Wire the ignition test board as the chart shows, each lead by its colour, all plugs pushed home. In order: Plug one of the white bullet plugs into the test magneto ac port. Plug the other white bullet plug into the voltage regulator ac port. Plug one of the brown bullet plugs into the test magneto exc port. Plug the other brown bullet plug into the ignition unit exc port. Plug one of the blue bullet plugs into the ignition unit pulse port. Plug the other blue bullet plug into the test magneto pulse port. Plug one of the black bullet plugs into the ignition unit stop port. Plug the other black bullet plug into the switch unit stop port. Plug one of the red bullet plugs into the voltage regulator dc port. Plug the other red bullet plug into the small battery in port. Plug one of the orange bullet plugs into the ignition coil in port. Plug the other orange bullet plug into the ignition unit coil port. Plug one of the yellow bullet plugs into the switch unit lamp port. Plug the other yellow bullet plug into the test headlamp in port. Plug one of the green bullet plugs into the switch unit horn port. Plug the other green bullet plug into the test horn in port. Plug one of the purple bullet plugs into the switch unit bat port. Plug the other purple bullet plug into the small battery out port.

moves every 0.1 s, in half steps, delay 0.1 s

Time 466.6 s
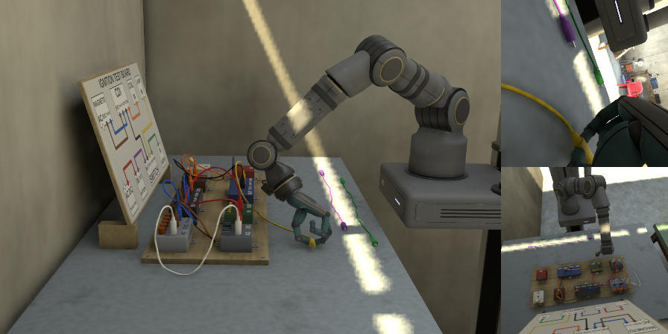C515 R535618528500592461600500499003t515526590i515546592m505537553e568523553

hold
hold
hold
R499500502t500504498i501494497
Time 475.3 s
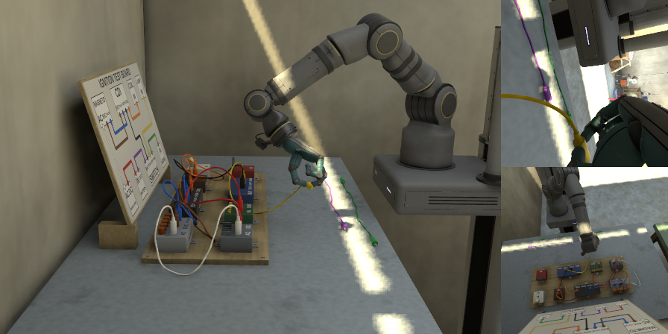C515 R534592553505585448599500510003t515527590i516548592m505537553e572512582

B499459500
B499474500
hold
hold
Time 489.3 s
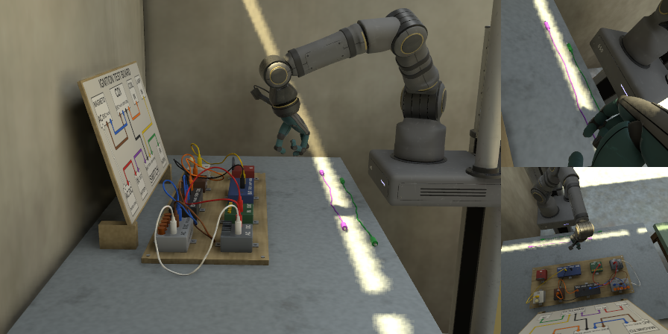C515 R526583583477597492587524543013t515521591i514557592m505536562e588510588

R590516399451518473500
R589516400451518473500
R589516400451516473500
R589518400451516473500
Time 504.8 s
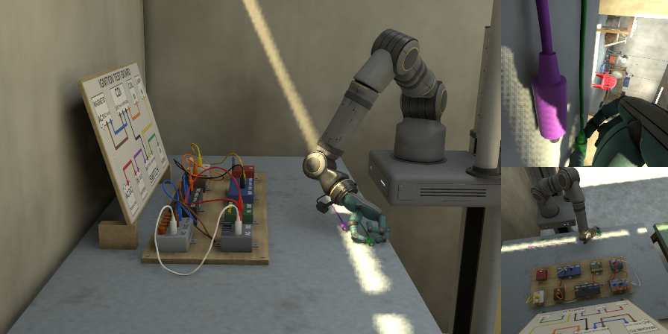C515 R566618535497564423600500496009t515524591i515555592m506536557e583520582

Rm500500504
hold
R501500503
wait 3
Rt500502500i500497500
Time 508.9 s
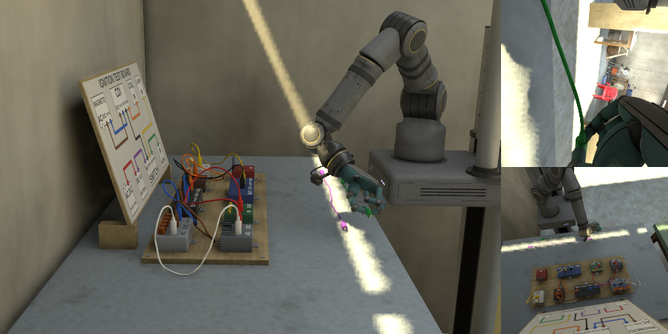C515 R565601538502566425600505507003t515527590i515548592m506537553e588510587

R468424543513454525500
R463430550510452525500
R459440557510454525500
R456448562510452525500
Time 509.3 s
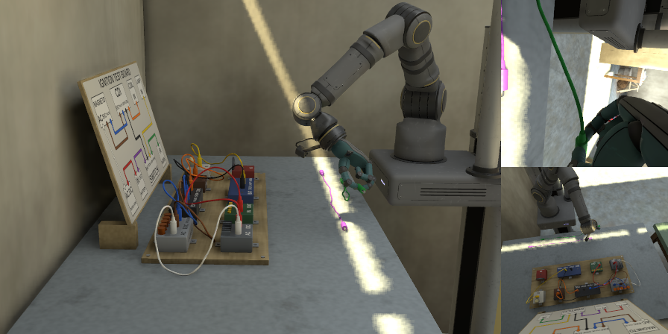C515 R560590544510572431593517532003t515527590i515548592m506537553e591506590

R454458565509454527500
R452466569509454527500
R449474572508454529500
R450482575508454529500
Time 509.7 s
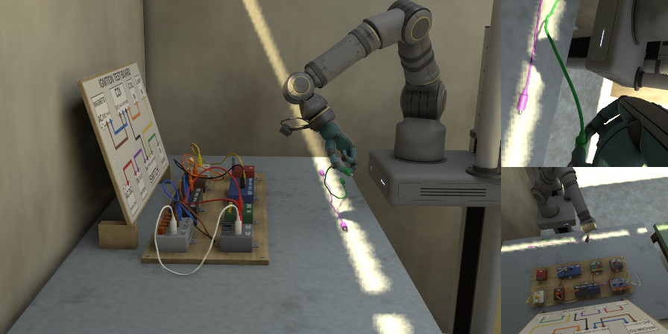C515 R553584554516576438580527554003t515527590i515548592m506537553e591503593

R450488575507454530500
R450494575507454530500
R450496575506454532500
R450498575506456532500e513488513
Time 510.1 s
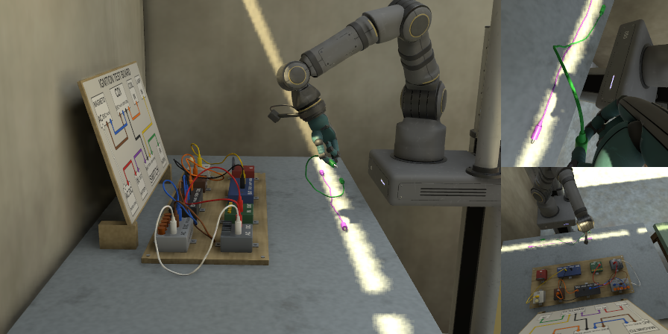C515 R546582565518581444559536572003t515527590i515548592m506537553e592502595

R450498575505456534500e518484516
R452498576504458535500
R452496576505458537500
R451498578504460538500
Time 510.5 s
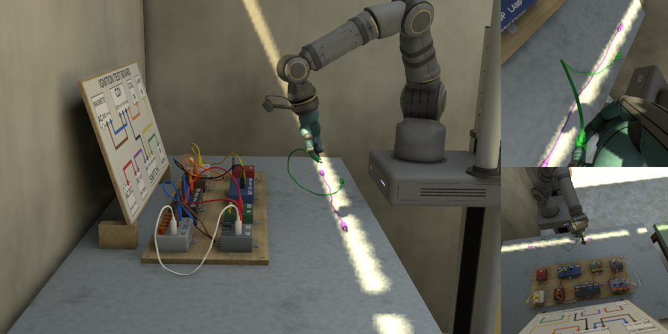C515 R538582577515585450534543584003t515527590i515548592m506537553e594500597

R452498576504460538500
R452498576503462540500
R452498576503462540500
R453500577504464543500
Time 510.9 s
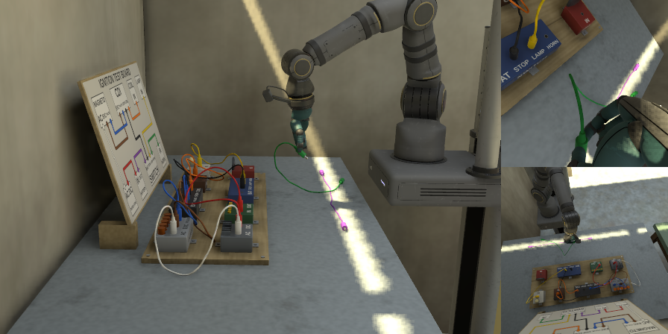C515 R531582588508588454507546589003t515527590i515548592m506537553e597496603

R453500577504468545500
R453500577504470545500
R453502577505474548500
R455502575507476549500
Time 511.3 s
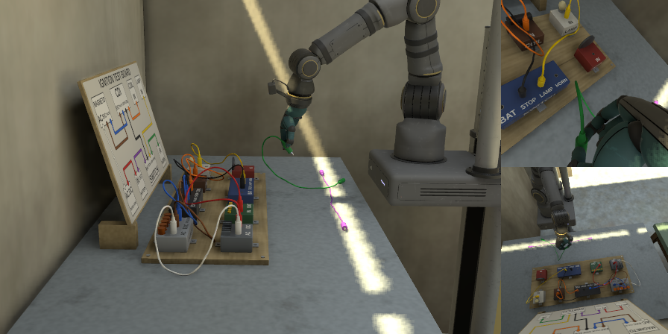C515 R523582599495590456482543589003t515527590i515548592m506537553e600492610

R455506575508480550500
R456508574510482551500
R456514574512486552500
R457520572514488552500
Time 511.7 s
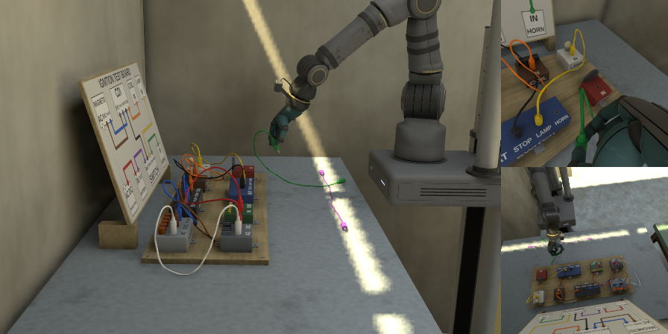C515 R516583610479588458464533587003t515527590i515548592m506537553e603490616

R458530566517492551500
R461540558518494550500
R464556546519496545500e457616302
R467568533518498540500e451646312
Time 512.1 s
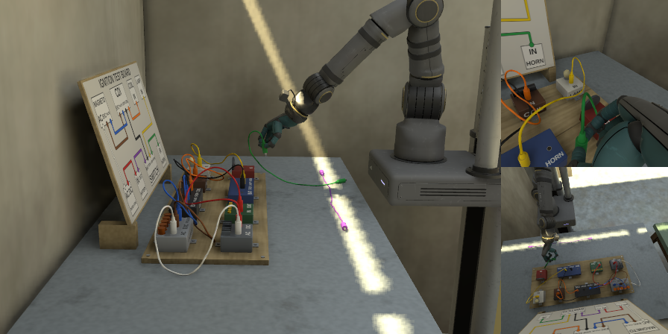C515 R509588621456582464452513587003t515527590i515548592m506537553e601494605

R473566521513498527500
R479554510
R487534506
hold
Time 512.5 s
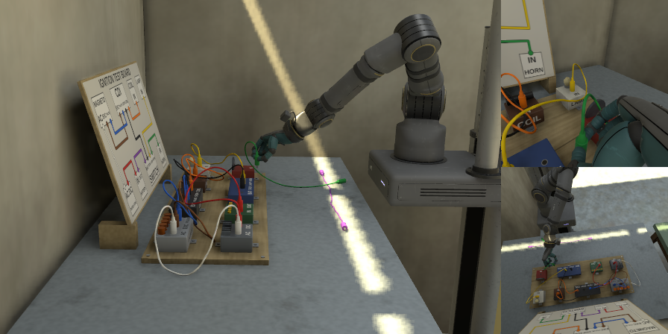C515 R504597624445577469450500587003t515527590i515548592m506537553e595513581

hold
hold
hold
hold
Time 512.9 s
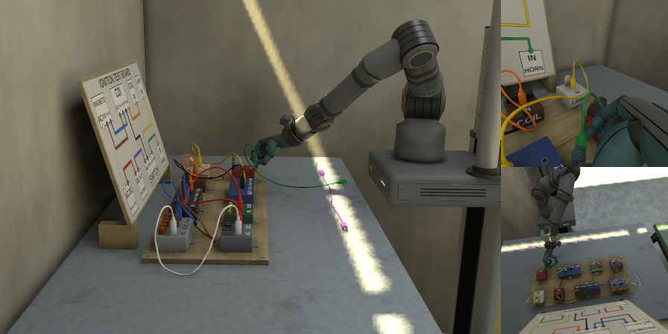C515 R504598624444577469450499587003t515527590i515548592m506537553e593516579

hold
hold
R482500487
R467502474
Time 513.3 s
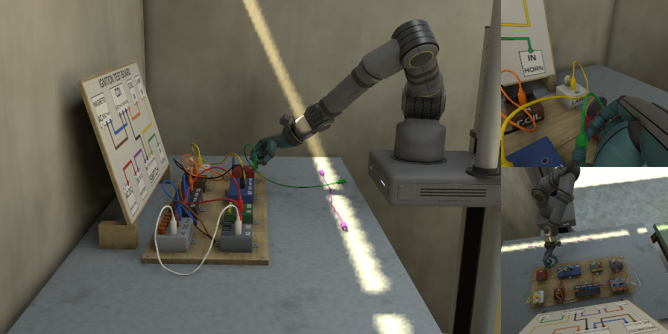C515 R504598624444577469450499587003t515527590i515548592m506537553e593516579

R453506463502500501500
R451510462
R462514471
R477518483
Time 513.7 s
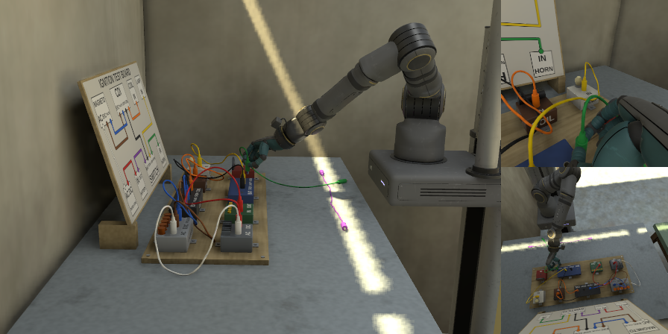C515 R497599619444577470450498587003t515527590i515548592m506537553e591517579

R490516494
R497514498
R497510501
R499508502
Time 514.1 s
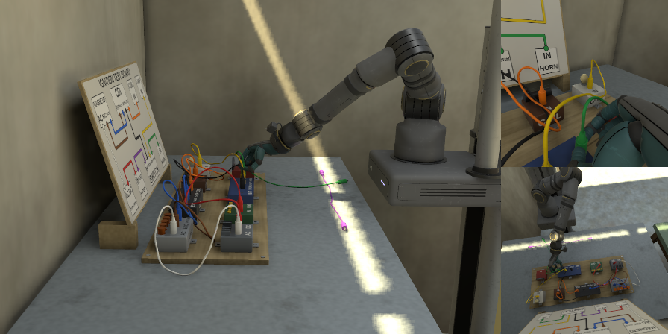C515 R495602617444577470450498587003t515527590i515548592m506537553e590520578

hold
hold
R499502502
hold
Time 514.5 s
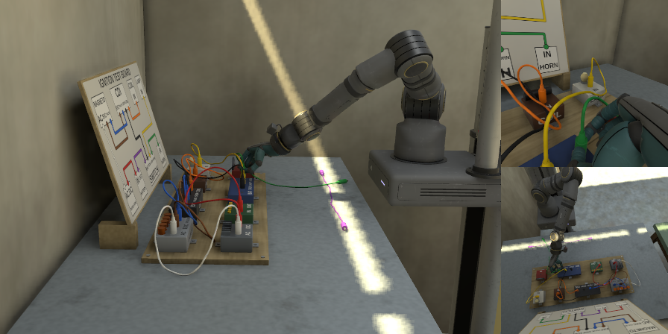C515 R495603617444577470450498587003t515527590i515548592m506537553e589521577

hold
Rt503517490i504484489
Rt503520488i504482487
R499502502i505481486
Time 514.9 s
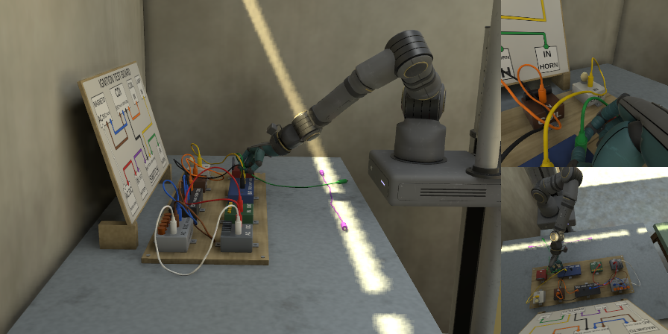C515 R495603617444577470450498587003t515527590i515548592m506537553e589521577

R500504500t503521487i505480486
R500508500
R500510500
R500512500
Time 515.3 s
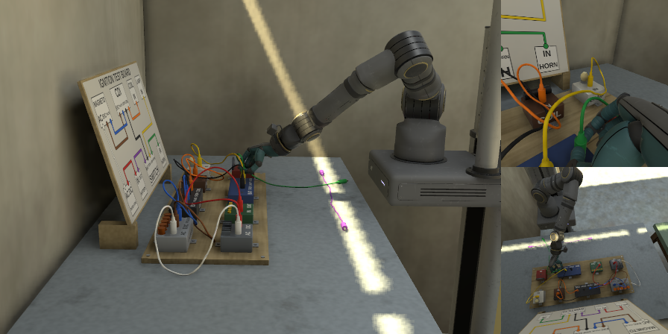C515 R495603617444577470451498587003t515527591i515548592m506537553e589521577

R498512499
hold
hold
R498506499
